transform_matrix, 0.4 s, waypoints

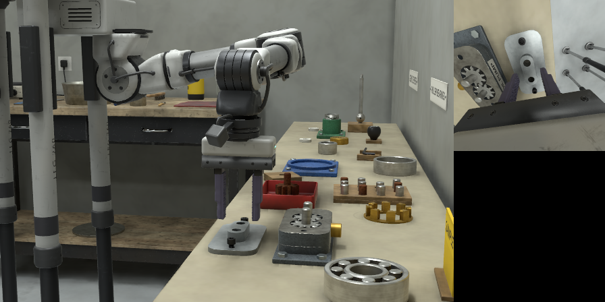R 567 -399 908, 0 0 -100, -100 0 0, 44. Base. Camera 738 -1409 1167, -18 97 -16, 98 18 0
matrix: 0.001 -1.000 -0.004 0.567 -1.000 -0.001 -0.002 -0.399 0.002 0.004 -1.000 0.908; gripper: 0.044
base: 0.000 0.000 0.000

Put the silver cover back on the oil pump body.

matrix: 0.003 -1.000 -0.005 0.568 -1.000 -0.003 -0.003 -0.399 0.003 0.005 -1.000 0.883
